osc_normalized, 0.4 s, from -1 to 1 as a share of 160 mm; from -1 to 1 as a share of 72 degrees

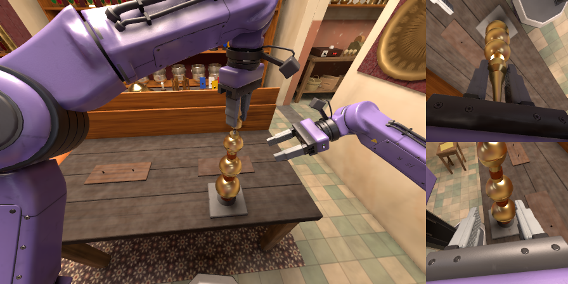R 458 -163 320, -7 86 -50, 100 8 0, 57. L 454 -34 427, 0 0 -100, -75 66 0, 29. Base. Head 4 41. Camera 135 6 622, 75 5 -66, 7 -100 0

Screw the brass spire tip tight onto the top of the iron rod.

[0.000, 0.000, 0.000, 0.000, 0.000, 0.000, -0.20, 0.002, 0.004, -0.048, 0.000, 0.000, 0.000, 0.59, 0.000, 0.000, 0.000, 0.000, 0.000]
